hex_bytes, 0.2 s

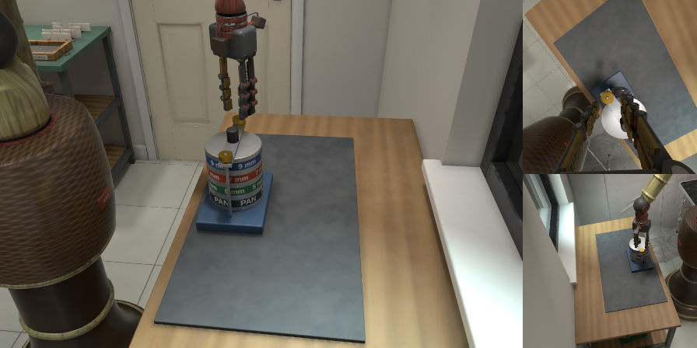R -66 468 955, 0 100 0, 78 0 -63, 44. Base. Camera 709, -1 57 82, 100 3 0

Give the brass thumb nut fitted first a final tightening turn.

76684E792803801358AA5800800800
